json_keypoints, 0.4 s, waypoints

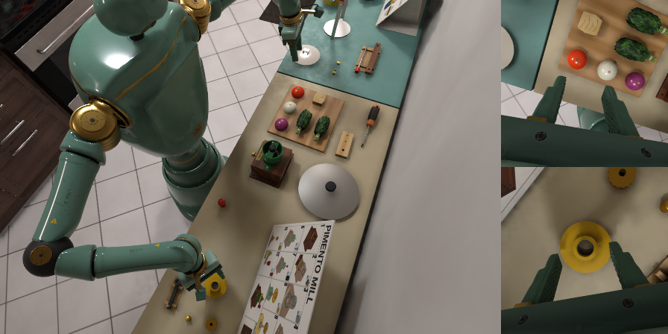R 449 -442 43, 29 -17 -94, -48 -88 0, 60. L 391 353 238, 23 3 -97, 14 -99 0, 46. Base. Camera 619 -411 940, -23 37 -90, 90 44 -5
{"right": {"points": [413.9, -422.2, 155.7, 468.6, -407.3, 42.6, 430.0, -477.2, 43.0]}, "left": {"points": [362.7, 348.9, 354.9, 395.2, 320.2, 238.2, 385.9, 385.4, 238.2]}, "base": [0.0, 0.0, 0.000]}

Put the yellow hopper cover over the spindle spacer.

{"right": {"points": [421.0, -425.1, 134.0, 476.0, -410.2, 21.1, 437.3, -480.1, 21.3]}, "left": {"points": [362.7, 349.1, 354.8, 395.2, 320.4, 238.1, 385.9, 385.7, 238.1]}, "base": [0.0, -0.1, 0.000]}
